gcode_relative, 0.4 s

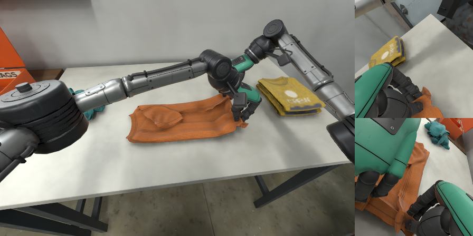R 611 -223 69, 0 -2 -100, 0 100 -2, 2, tips 14 36 125, 20 53 126, 4 53 126, -13 47 122, -28 49 110. L 484 -234 69, 0 -9 -100, -14 99 -9, 2, tips 15 -36 125, 22 -53 126, 4 -53 126, -13 -48 122, -28 -49 109. Base. Head -4 36. Camera 176 -6 422, 67 -6 -74, -7 -100 1

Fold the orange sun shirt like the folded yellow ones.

T1 G91 G1 X-0.6 Y5.5 Z12.8 A0.0 B0.0 C0.0 S0.0
T2 G91 G1 X-0.4 Y5.5 Z12.9 A-1.8 B-0.4 C0.0 S0.0
